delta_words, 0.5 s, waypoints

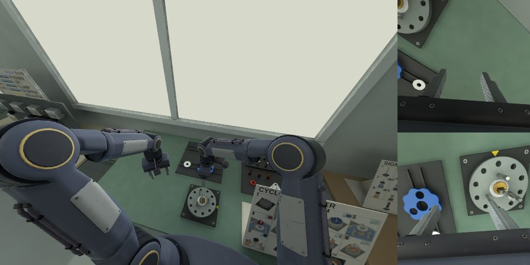R 39 633 383, 0 100 -1, -30 -1 -95, 86. L -189 581 360, 0 100 0, -95 0 -30, 61. Base. Camera 762, 0 65 76, 100 0 0

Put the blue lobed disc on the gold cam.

R right 24 down 64 away 121 tipaway 1 cw 4 open 24 L right 0 B500500500
